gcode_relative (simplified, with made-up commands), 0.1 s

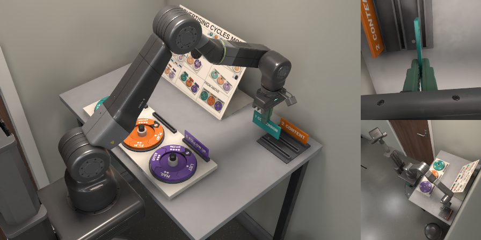R 661 -162 92, 0 0 -100, -100 0 0, 4. Base. Camera -210 -767 1040, 46 57 -68, 77 -63 0

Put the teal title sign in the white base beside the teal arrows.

G91 G1 X-13.9 Y22.1 Z0.1 A0.0 B0.0 C0.0 S0.0
